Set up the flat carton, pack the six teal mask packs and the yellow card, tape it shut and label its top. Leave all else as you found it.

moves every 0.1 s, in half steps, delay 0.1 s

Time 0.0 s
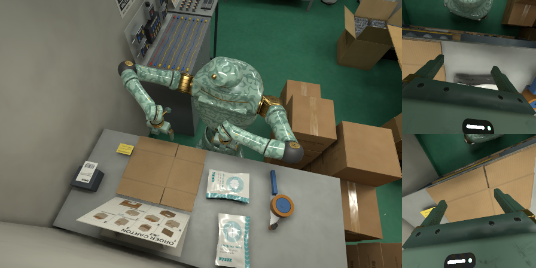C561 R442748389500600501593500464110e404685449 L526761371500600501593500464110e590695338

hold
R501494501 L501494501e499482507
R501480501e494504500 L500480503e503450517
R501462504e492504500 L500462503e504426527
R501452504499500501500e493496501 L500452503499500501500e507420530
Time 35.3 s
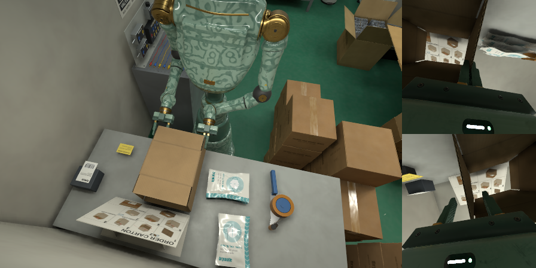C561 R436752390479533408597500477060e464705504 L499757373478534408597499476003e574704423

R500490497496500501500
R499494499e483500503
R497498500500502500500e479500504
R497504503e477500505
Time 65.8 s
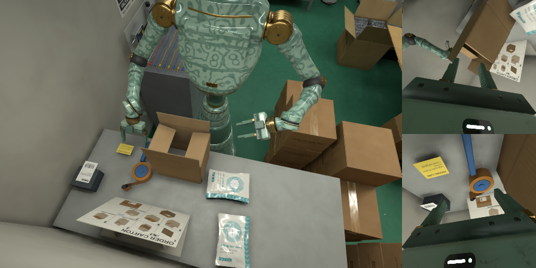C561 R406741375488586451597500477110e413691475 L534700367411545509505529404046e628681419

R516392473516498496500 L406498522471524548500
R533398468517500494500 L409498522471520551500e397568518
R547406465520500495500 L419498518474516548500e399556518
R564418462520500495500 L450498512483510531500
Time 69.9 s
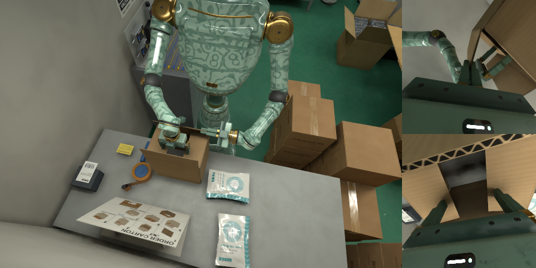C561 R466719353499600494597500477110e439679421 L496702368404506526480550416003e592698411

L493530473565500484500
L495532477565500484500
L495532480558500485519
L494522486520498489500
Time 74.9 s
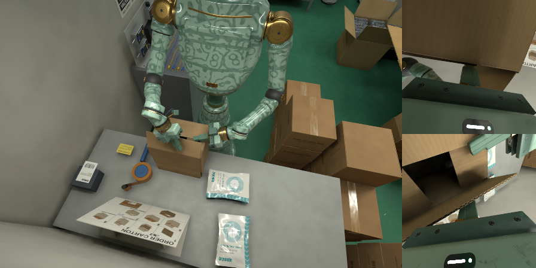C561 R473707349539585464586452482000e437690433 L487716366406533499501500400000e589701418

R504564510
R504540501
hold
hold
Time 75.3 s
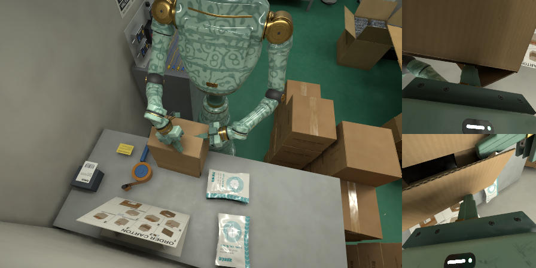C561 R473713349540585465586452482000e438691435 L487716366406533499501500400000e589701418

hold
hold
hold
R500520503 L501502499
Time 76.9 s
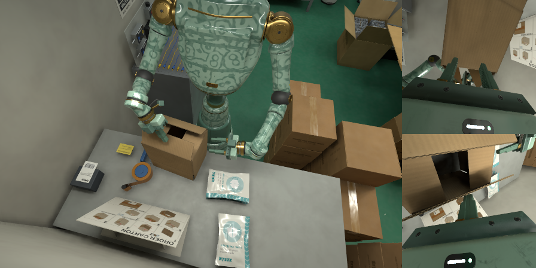C561 R455700357541585467585451481000e426687437 L506726361405520523477500403051e594698411

R403506542506496480500e449490545
R409518544506494477500e457492545 L501504499501500499500
R416530546504494479500e467498544
R427548549506494480500e478504541
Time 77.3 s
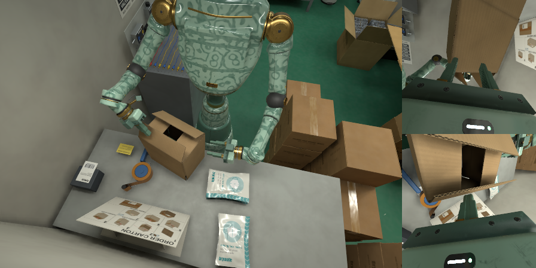C561 R436702366554579472578440482000e415686447 L505730361405517527473500404051e587697407

R443564550506494480500e493510538
R468580551506494480500e507520535
R493594549506494483500e521530533
R515610547507496487500e537538529
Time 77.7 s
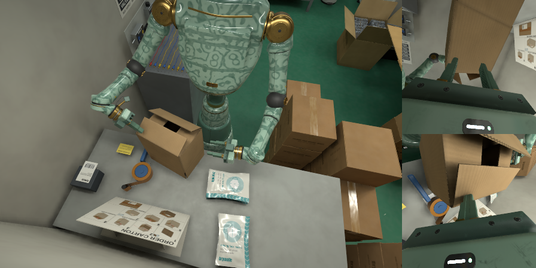C561 R425714376567570476569429483000e413687455 L505730361405517527473500404051e587697407

R529616544510496493500e542538526
R499502493500500500510
R497502494500500500505
hold
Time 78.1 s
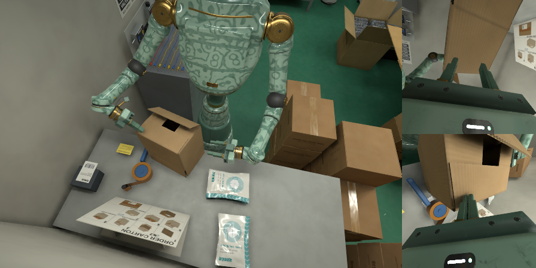C561 R425713377570567474565426485003e413689457 L505730361405517527473500404051e587697407

hold
hold
R509512497
R514512494
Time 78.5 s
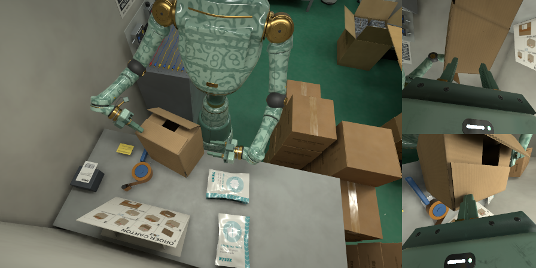C561 R425714376570567474565426485000e413689456 L505730361405517527473500404051e588697407

R518510490
R521510490
R520510492
R516508493
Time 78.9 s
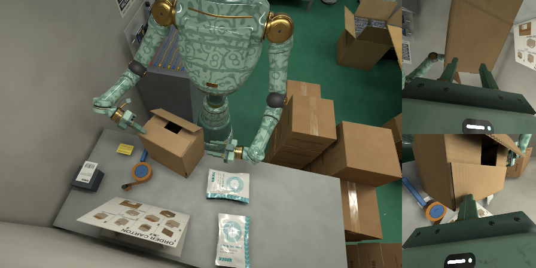C561 R429714374570567474565426485000e415689455 L505730361405517527473500404051e588697407

R511498494
R507490493 L497500500500500500460
R501480490 L489498491499498496460
R497474486 L478498483499498493460
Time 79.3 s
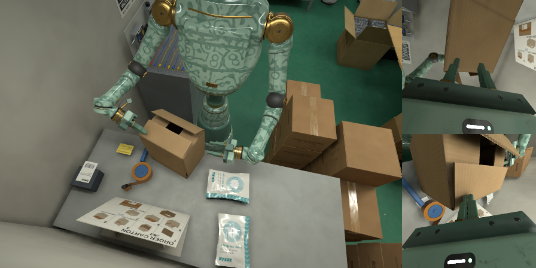C561 R429711373570567475566426485000e414688454 L504730360405518526474500404012e587697407

R489464477e492480472 L470498479497498491488
R476454470 L470498479497496491500
R458458471 L472498480497496489500
R439470484 L473498479497496489500
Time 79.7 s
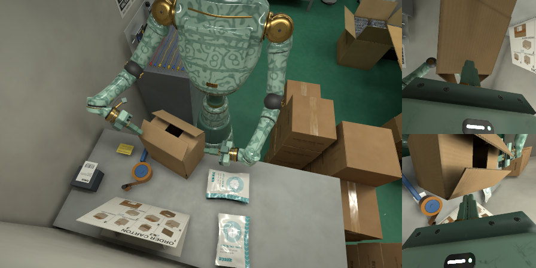C561 R426704368569568475566426485000e412685449 L499730356406524524475500403000e584695404

R425492509 L472498477497496491500
R422514535500502500500 L473500481497498491500
R456540555501508499500e493520549 L482498490
R499556562503514500500e514550574
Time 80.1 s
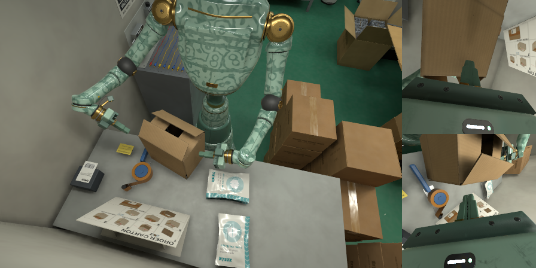C561 R411704371569567475566426484000e406678447 L493730352407530522477500403000e579693400

R528562565504518501500e526560586
R533562565506518500500e532554587
R532564564504516499500
R533564563503516497500
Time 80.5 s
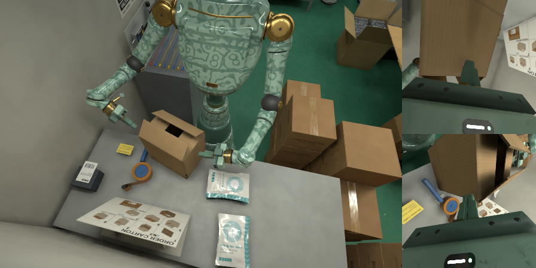C561 R416717385566568468563427474000e410689464 L493730352407531522477500403000e579693400

R536564560504516499500
R539558554504516499500e556536563
R527536533
R511514511
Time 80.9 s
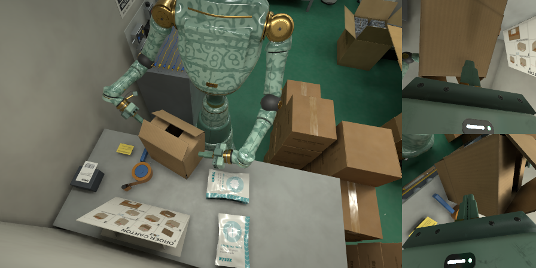C561 R423730396563568462558427465000e420697480 L493730352407531522477500403000e579693400

R500502500
R499500499501500499500
L500500500
hold
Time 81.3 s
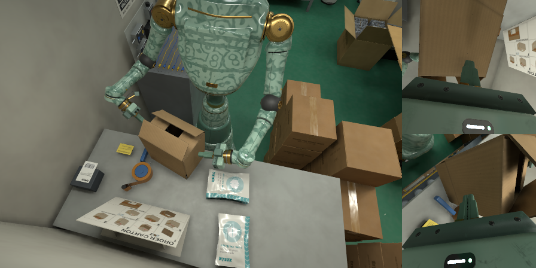C561 R423731396563568462558427464000e422698481 L493730352407531522477500403000e579693400

hold
hold
R519496485 L484500504
R534494472500502500500 L470500510
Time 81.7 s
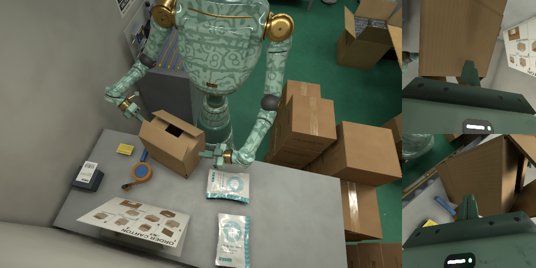C561 R424730395563568462558427464000e423698481 L492730352407531522477500403000e578693400

R534494472 L469500511
R523498483 L479498510
R516498490 L484498510
R511500494 L489500508
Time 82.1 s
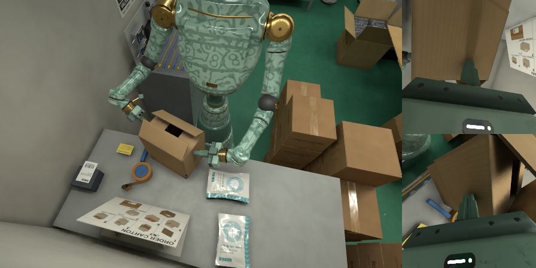C561 R429730391562568462558427464000e424699478 L488730354407531522477500403000e575693400

R514500494 L487500510
R516500493 L486500511
hold
hold
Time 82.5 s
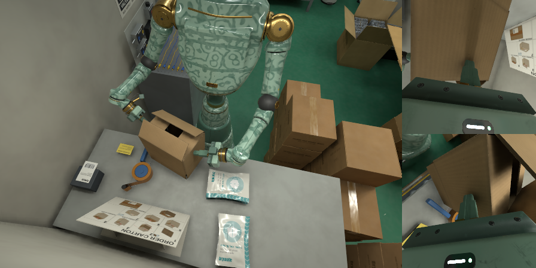C561 R430730391562569462559428463000e424699478 L487730354407531521478500402000e576694401

R511500494 L487500510
R510500496 L490500510
R510496496 L490496510
R510492496 L490490510
R514486492497496497500e504502490 L496484507500500500500
R520482486497494497500e503502483 L503482506500498500500
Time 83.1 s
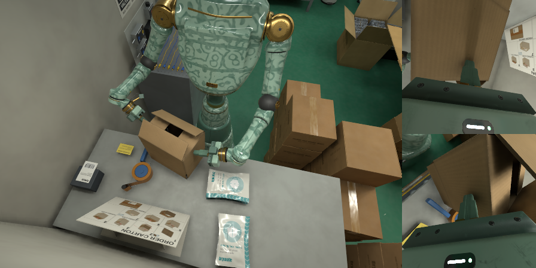C561 R430729391562569462559428463000e424699478 L487729354407531521478500403000e576694401

R528482475497490497500e500500469 L517486503500494500500
R534488464499488499500 L528492503501490501500
R540494458500486497500 L535496502501486501500
R540498455499482496500 L535498502501484501500
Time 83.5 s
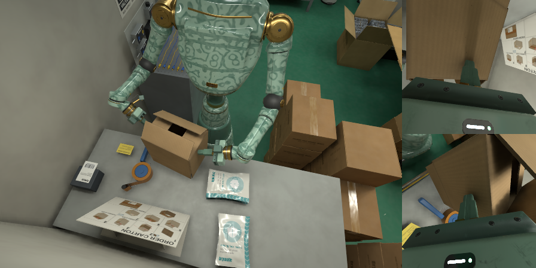C561 R433726386564569467561428467000e423698473 L494726353406532515484500401000e583695403

R529498446499478496500 L523498500501482501500
R515498438497476497500 L513500499501480501500
R508498434497476497500 L504502499500478503500
R508502436499476496500e509466401 L501502499500476503500
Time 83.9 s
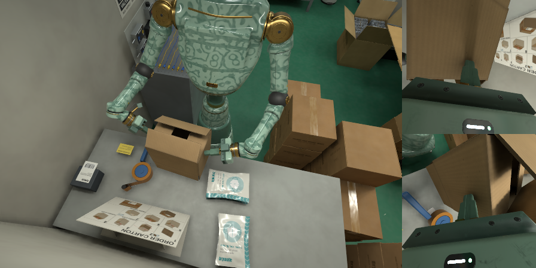C561 R436727375569569477565428477000e422695459 L500726351405531501499500400000e590697409

R512502446500480497500e516468414 L497504500501480501500
R514506461499484499500 L496506501501486501500
R514510477 L491510503
R513512490 L487512507
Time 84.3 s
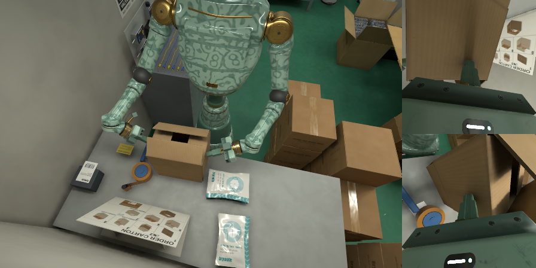C561 R435728365571569487568428486000e423687440 L503728350406531488512500401000e593700416

R511510497 L486510506
R514508497 L487510507
hold
hold
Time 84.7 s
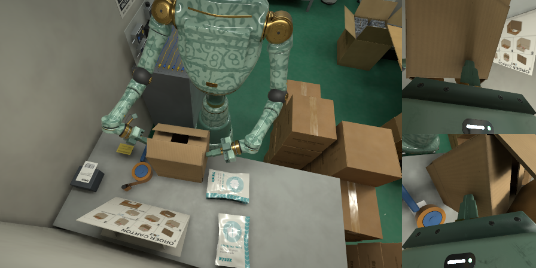C561 R435729366571569486568428486000e423687440 L502728350405530488512500401000e592700416

hold
R510504499 L496508504
R500504500 L503504503
R483502503 L520496500
R467504507499500501540 L534480497500500497540
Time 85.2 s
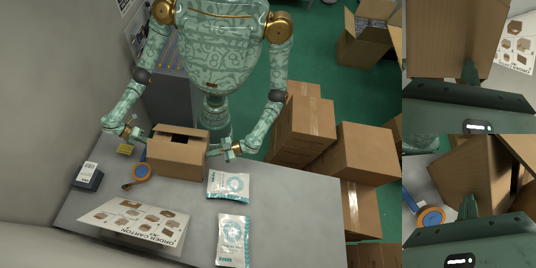C561 R434730365571569486567427486000e423687440 L502728350405530489512500401000e592700416

R457528514490506518540 L540446506500498497540
R457556522480512537540 L535416519500498497540
R460568525474516545524 L522398528499498499540
R463570522474516548500 L503394528499498499540
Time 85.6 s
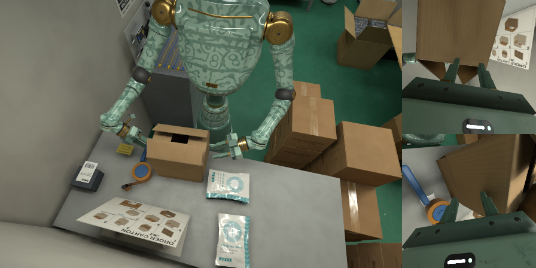C561 R427736368562576479575435488051e422690446 L509719351406532487513500401043e602698417

R466574522476516552500e540548581 L474400520501498499523
R469578522477516554500 L449410511501496499500
R467580524478516552500 L425430506
R467578527478516552500 L407454505500498497500
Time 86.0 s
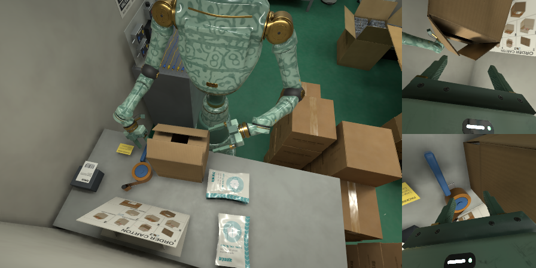C561 R420751372529587459592463487064e429700462 L505698355407533485516500401095e607693412

R464576524480516554500 L398488508500498497500e413518477
R466566517483514551500 L402512512500496500500
R479540510488510534500 L438516511
hold
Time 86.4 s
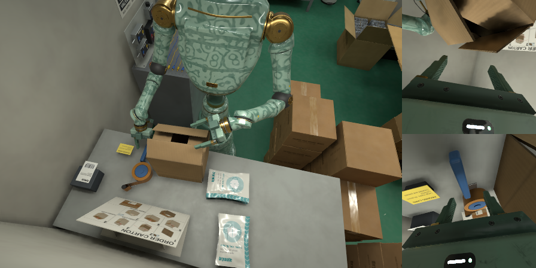C561 R412767376493584447598496480064e438704473 L485694357407534483518500402095e591696407

L501502501
hold
hold
hold
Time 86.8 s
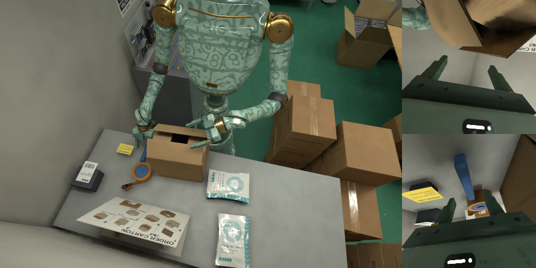C561 R412768377487582445598501478064e440705474 L482694357407534483518500402095e589697407

L496516501
L494532500
L496538501
L499534501500498500484
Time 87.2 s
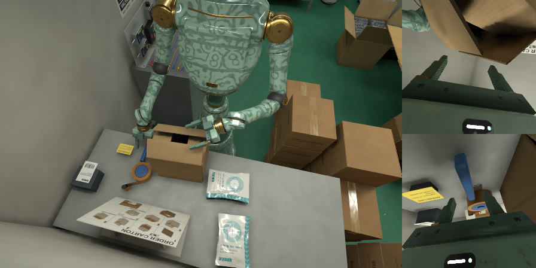C561 R412768377487582445598501478064e440705474 L482698357407534483518500402095e588697408

L500530500
L500528500500500500485
L500528500
L500526500501500499490
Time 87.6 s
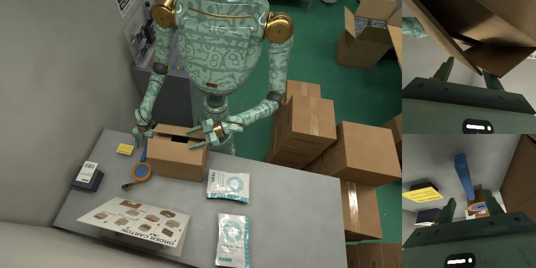C561 R412768377487582445598501478064e440705474 L481704357407534482519500402066e588698410

L500528500
L500528500501500499496
L500528500
L500530500
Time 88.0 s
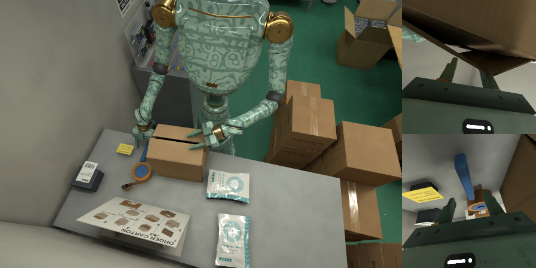C561 R412768377487582445598501478064e440705474 L481709357407534483519500402052e588699412

L500528500499500499500
L500526500
L500522500
L501518501501500499497
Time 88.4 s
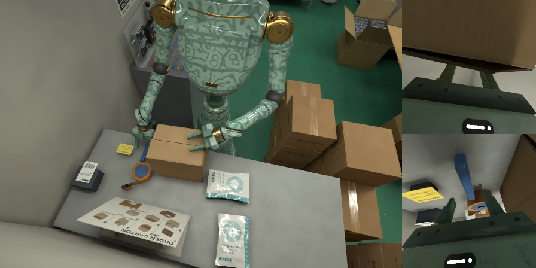C561 R412768377487582445598501478064e440705474 L481714357407533482519500402052e588700413

L501516501501500496497
L501514501501500496500
L500512500
hold
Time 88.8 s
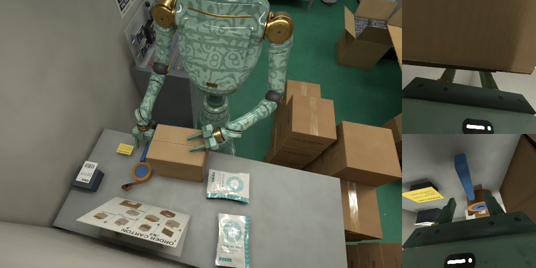C561 R412768377487582445598501478064e440705474 L481715357407533482519500402049e587700413

hold
hold
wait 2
R496518482
R492536463
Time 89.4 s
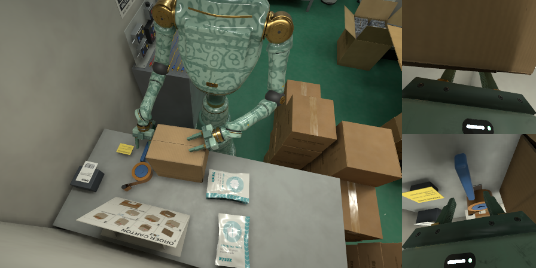C561 R411769376487582445598501478064e440705472 L481715357407533482519500402049e587700413

R489546455
R489546455
R490544462
R493538470500500500480
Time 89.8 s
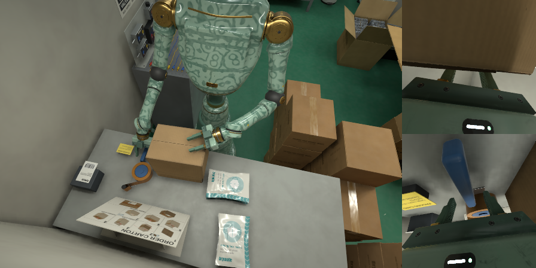C561 R409778368486582445598501478064e438703462 L481715357407533482519500402049e587700413

R497528480
R499518487
hold
hold
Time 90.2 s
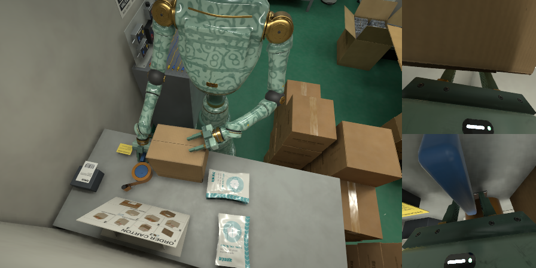C561 R408783364486582444597501478044e437700452 L481715357407533482519500402049e587700413

hold
R499502499501500501460
R499500499501500501460
R499500499500500500464
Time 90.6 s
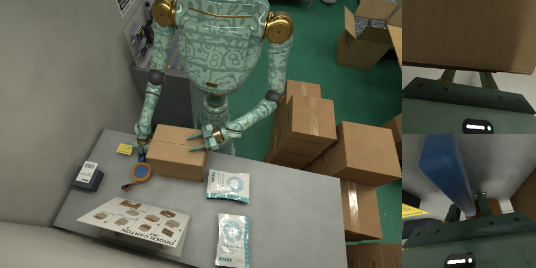C561 R408783364486582445598502478023e437700451 L481715357407533482519500402049e587700413

hold
hold
hold
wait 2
R499492499
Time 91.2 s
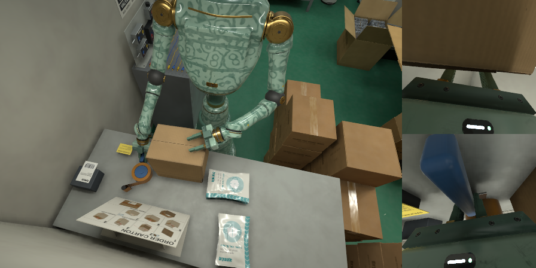C561 R408783364487582445598501478022e437700451 L481715357407533482519500402049e587700413

R499482499
R500456497
R499432496497498503500
R487414493501482516500
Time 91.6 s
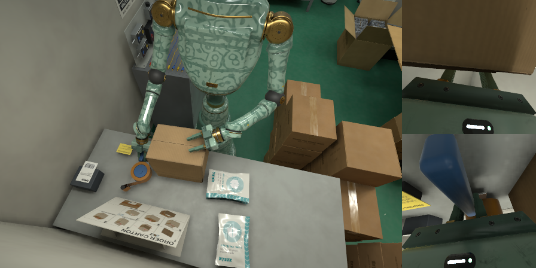C561 R408778364486583446598502478022e437701454 L481715357407533482519500402049e587700413

R476410487504466530500
R469410483507458538500
R469412480505456540500
R469410480507454538500
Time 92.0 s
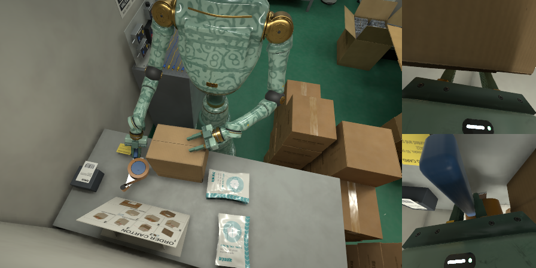C561 R404760362482582447597524503022e432700460 L481715357407533482519500402049e587700413

R470412481505454537500
R470414481505454537500
R472416483507454535500
R472416483507454535500
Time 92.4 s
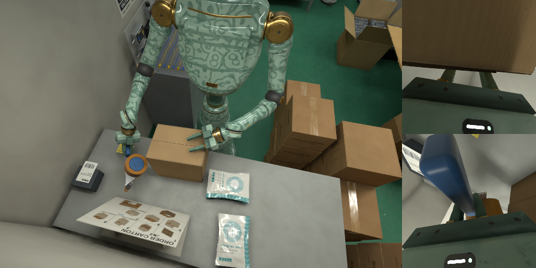C561 R398743359478580445580547536022e422696460 L481715357407533482519500402049e587700413

R472418483507454535500
R475420486507454535500
R475422488505452534500
R476426490505452534500
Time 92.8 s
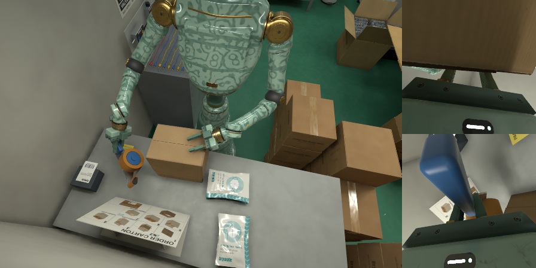C561 R392726356476578442549561563022e411688459 L481715357407533482519500402049e587700413

R476428490504454535500
R477430491504454535500e466464505
R480434494505454534500
R482436496504454535500
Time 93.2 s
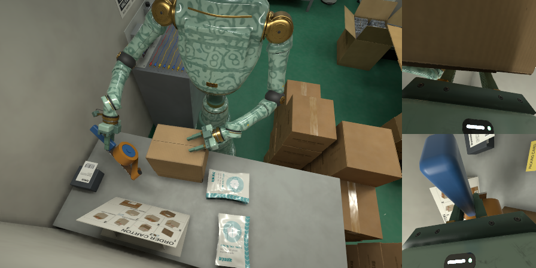C561 R388712354477575438507565576022e402679460 L481715357407533482519500402049e587700413

R483440497504454535500
R484444498503454534500
R486448500503454534500
R489452500503454537500
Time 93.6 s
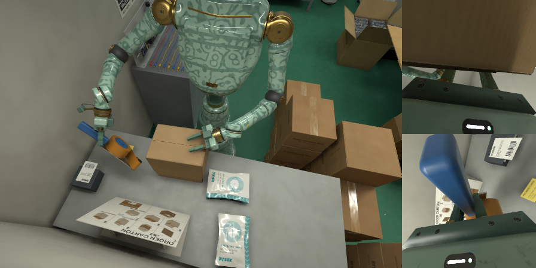C561 R384699354480571433460557572022e394669463 L481715357407533482519500402049e587700413

R490452501501454538500
R493458501501454538500
R496462501501454538500
R499468501501456538500
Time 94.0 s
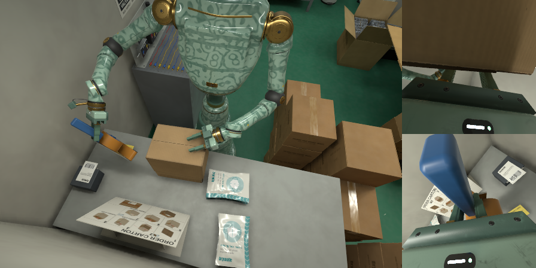C561 R382691354483567427424539553022e390662466 L481715357407533482519500402049e587700413

R503472503498456538500
R506476503498456538500
R508480503498456541500
R513484499497456542500
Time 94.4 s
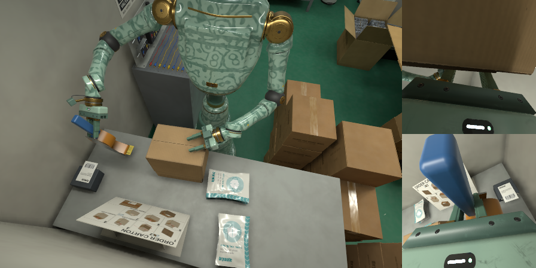C561 R383686355489561422404513525022e387658470 L481715357407533482519500402049e587700413

R514490497497460540500
R510494499498476524500
hold
R503496500499498501500
